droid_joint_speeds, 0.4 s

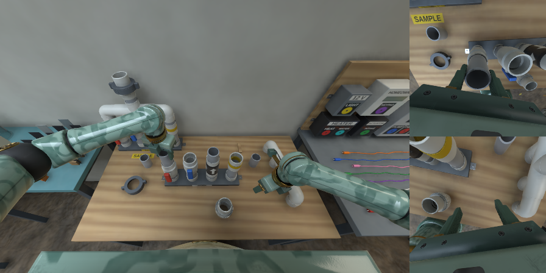R joints 30 57 -61 124 71 -91 63, 338 -238 890, 16 8 -98, 42 -91 -1, 75. L joints 63 36 -76 99 99 -107 79, 445 164 945, 1 -1 -100, -27 -96 0, 48. Torso joints 423. Base. Head 0 50. Camera 116 0 1456, 64 0 -77, 0 -100 0

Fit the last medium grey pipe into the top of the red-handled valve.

[0.00, 0.00, 0.00, 0.00, 0.00, 0.00, 0.00, 0.32, 0.01, -0.01, -0.01, 0.00, 0.00, -0.01, 0.01, 0.40, 0.000, 0.000, 0.000, 0.000, 0.00, 0.00]
